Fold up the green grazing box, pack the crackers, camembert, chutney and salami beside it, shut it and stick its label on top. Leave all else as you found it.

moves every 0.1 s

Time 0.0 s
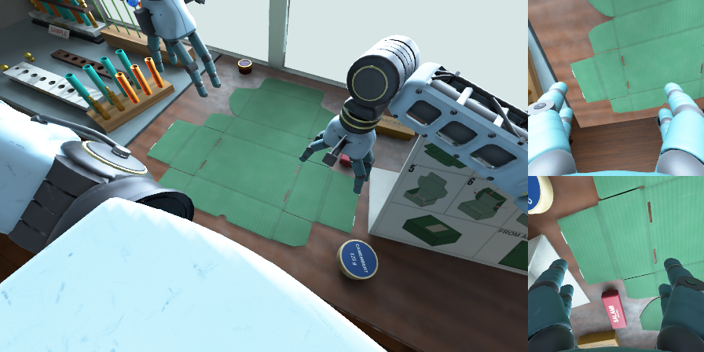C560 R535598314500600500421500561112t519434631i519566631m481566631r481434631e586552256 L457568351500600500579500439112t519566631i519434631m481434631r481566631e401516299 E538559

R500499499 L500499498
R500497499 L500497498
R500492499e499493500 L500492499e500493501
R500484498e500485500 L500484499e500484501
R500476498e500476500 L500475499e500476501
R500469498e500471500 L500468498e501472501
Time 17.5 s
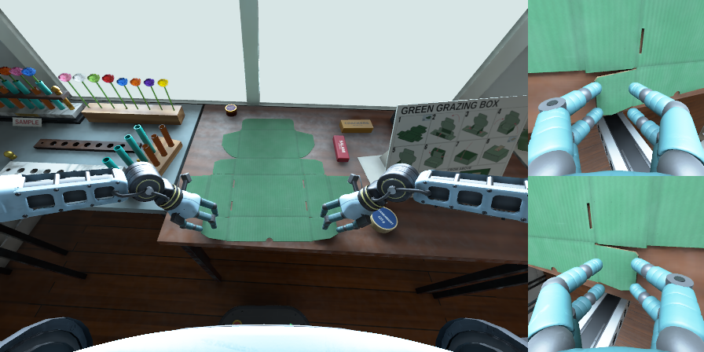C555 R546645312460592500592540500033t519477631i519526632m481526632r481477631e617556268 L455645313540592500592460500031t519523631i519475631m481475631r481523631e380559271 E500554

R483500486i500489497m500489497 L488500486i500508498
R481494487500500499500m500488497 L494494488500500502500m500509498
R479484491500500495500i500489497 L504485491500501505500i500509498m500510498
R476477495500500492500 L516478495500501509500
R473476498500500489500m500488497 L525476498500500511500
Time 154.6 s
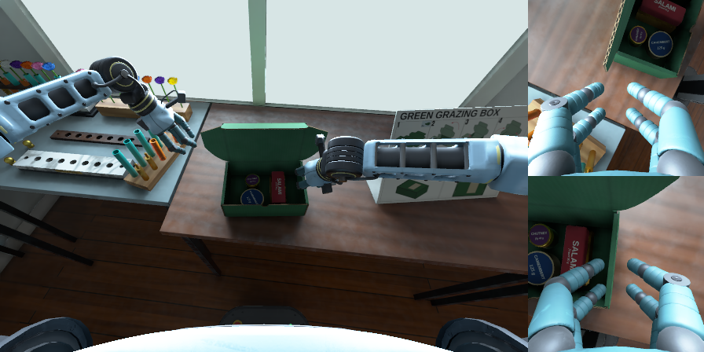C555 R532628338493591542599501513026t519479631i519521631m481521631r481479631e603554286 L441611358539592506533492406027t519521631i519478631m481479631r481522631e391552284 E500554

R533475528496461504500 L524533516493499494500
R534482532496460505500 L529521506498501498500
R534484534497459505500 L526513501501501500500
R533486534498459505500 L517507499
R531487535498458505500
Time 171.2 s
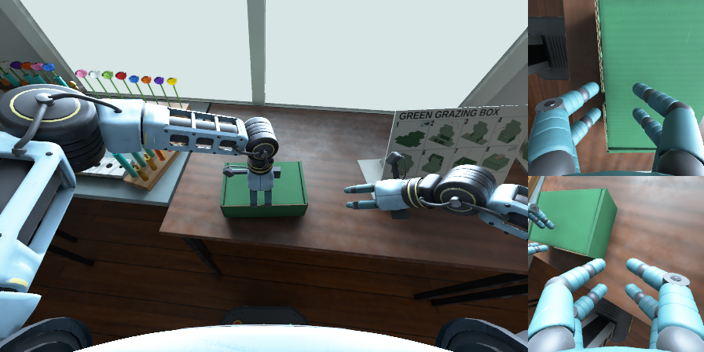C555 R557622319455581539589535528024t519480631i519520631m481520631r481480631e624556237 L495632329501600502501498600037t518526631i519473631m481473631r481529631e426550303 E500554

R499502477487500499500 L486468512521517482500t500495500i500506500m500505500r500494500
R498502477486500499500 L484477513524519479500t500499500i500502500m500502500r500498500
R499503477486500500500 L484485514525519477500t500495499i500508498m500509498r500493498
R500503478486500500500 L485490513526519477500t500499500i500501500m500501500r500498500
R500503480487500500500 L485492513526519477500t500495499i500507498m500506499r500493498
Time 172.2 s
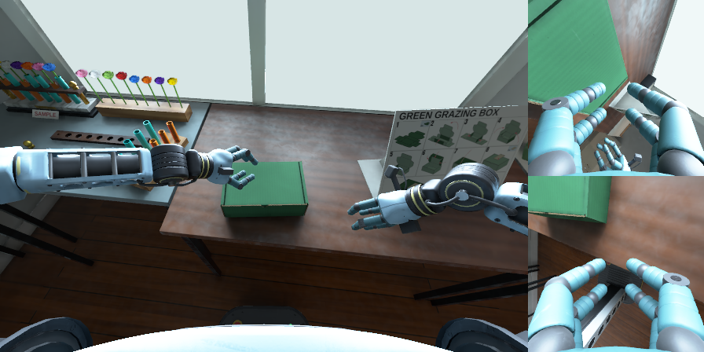C555 R557624305456589514589541518024t519480631i519520631m481520631r481480631e625555238 L485619342569557545521425563025t518521631i519479631m481479631r481521631e387557281 E500554

L484496515527516477500
L484496515526515478500e499524494
L486497513523513480500
L488498510519510484500
L493499506513506489500
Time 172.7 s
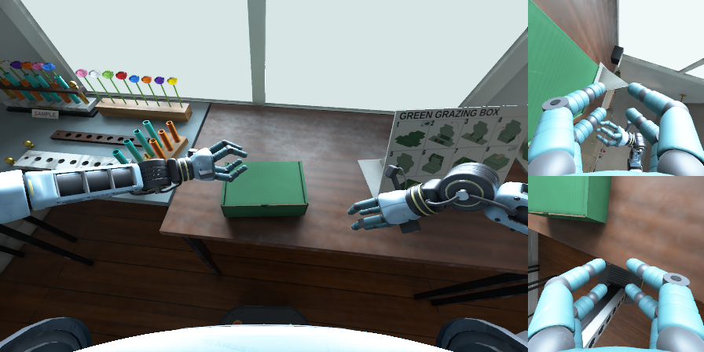C555 R557624305456589514589541517024t519480631i519520631m481520631r481480631e625555237 L480616348589518541506405529026t518521631i519479631m481479631r481521631e386565278 E500554

L496499503
hold
L500499500
hold
hold
hold
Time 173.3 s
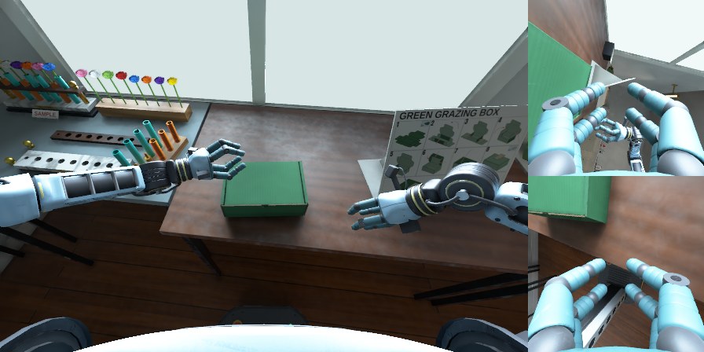C555 R557624305456589514589541517024t519480631i519520631m481520631r481480631e625555237 L479616349591511540501403523026t518521631i519479631m481479631r481521631e387567279 E500554

B500499499
B504497495
B511492488
R501500500 B520485480
B528478472
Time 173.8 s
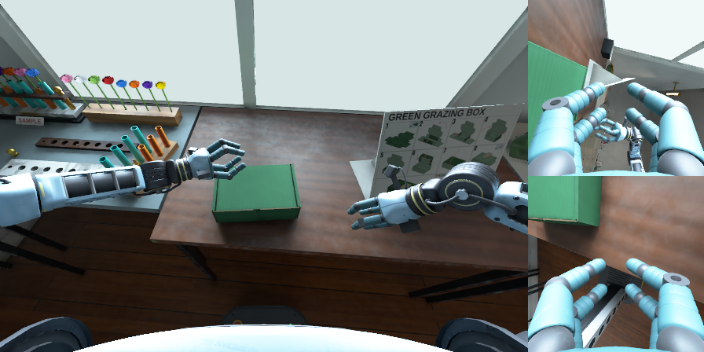C555 R558623306457589514590541518024t519480631i519520631m481520631r481480631e626556239 L479615350591510540501403523026t518521631i519479631m481479631r481521631e388568280 E500554

B536473465
B541468459
B546464454
B549461450
B552459446
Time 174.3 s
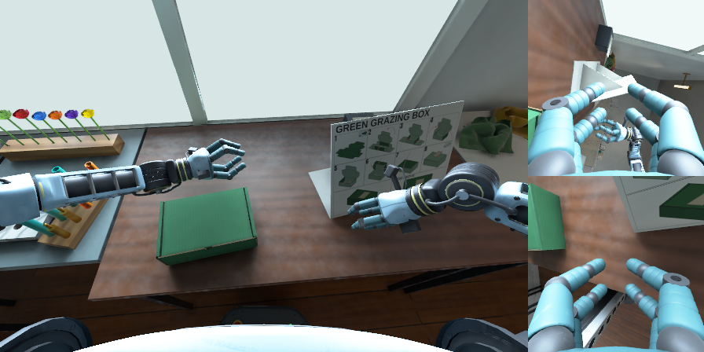C555 R558624305456589514589541517024t519480631i519520631m481520631r481480631e623555237 L479616349591511540501403524026t518521631i519479631m481479631r481521631e384567274 E500554

B553457445
B554456445
B553457446
B551460448
B547463452
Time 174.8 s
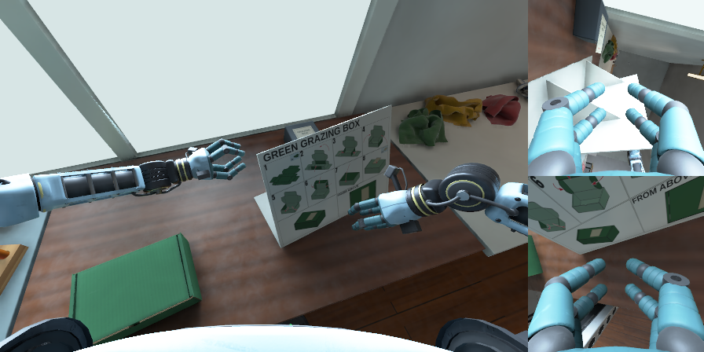C555 R557624305456589514589541517024t519480631i519520631m481520631r481480631e622555236 L479616348591511540501403524026t518521631i519479631m481479631r481521631e383567273 E500554

B542467457
B536471463
B530477469
B522483477
B514489485
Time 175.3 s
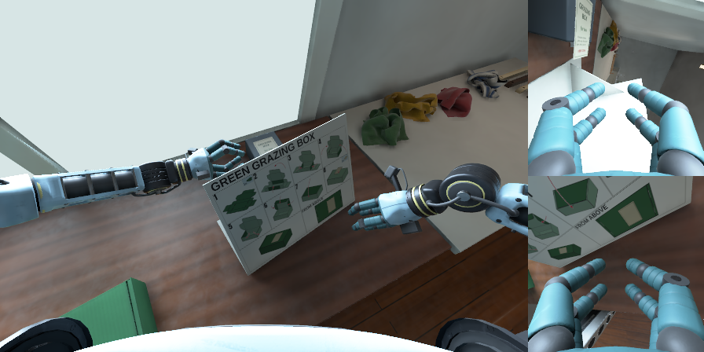C556 R557624304456589514589542517024t519480631i519520631m481520631r481480631e623555236 L478616348591511540501403524026t518521631i519479631m481479631r481521631e385567276 E500554

B507495494
hold
hold
hold
hold
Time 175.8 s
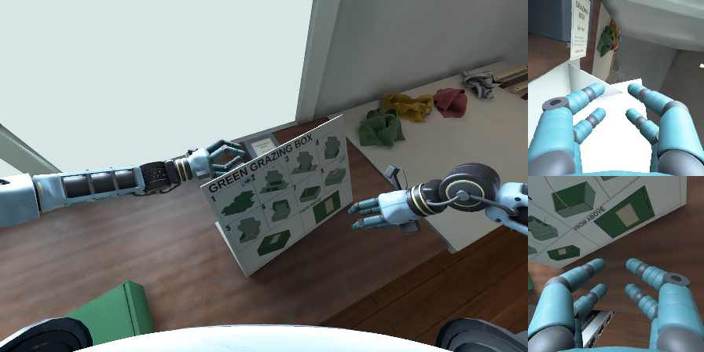C555 R558624305456589514589541518024t519480631i519520631m481520631r481480631e625556238 L479615349591511540501403523026t518521631i519479631m481479631r481521631e387567279 E500554

hold
L505517502
L508533505
L511547507500501500500
L513550509
